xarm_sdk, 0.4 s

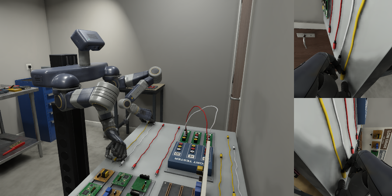R 332 -245 2, -1 -70 -72, 100 -1 0, 10, tips 17 29 106, 17 65 108, 6 43 74, -10 40 66, -21 39 59. L 329 252 3, -1 69 -72, -100 -1 1, 10, tips 18 -29 107, 18 -65 108, 6 -43 74, -10 -40 66, -21 -39 60. Base. Camera 742 -922 508, -33 91 -26, 94 34 0
right.set_servo_cartesian([332.3, -245.1, 1.5, -179.8, 44.4, 89.3])
right.set_gripper_position(86)
right.move_thumb(17.3, 29.3, 106.1)
right.move_index(17.5, 64.8, 107.8)
right.move_middle(6.3, 43.3, 74.2)
right.move_ring(-9.6, 40.3, 66.4)
right.move_little(-20.9, 38.7, 59.3)
left.set_servo_cartesian([329.0, 251.7, 2.9, 179.6, 43.9, -89.9])
left.set_gripper_position(89)
left.move_thumb(17.6, -29.2, 106.7)
left.move_index(17.8, -65.2, 107.9)
left.move_middle(6.4, -43.4, 74.1)
left.move_ring(-9.7, -40.0, 66.3)
left.move_little(-20.9, -39.3, 59.8)
base.move(0.0, 0.0, 0.0)

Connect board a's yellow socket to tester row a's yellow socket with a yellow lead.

right.set_servo_cartesian([331.6, -245.0, 0.7, -179.7, 44.3, 89.5])
right.set_gripper_position(88)
right.move_thumb(17.4, 29.5, 106.4)
right.move_index(17.5, 64.1, 107.8)
right.move_middle(6.3, 43.0, 74.3)
right.move_ring(-9.7, 40.4, 66.5)
right.move_little(-20.7, 38.6, 59.2)
left.set_servo_cartesian([328.1, 252.0, 1.4, 179.6, 43.9, -89.9])
left.set_gripper_position(84)
left.move_thumb(17.6, -29.3, 106.7)
left.move_index(17.8, -65.1, 107.8)
left.move_middle(6.4, -43.5, 74.3)
left.move_little(-20.7, -39.3, 59.9)
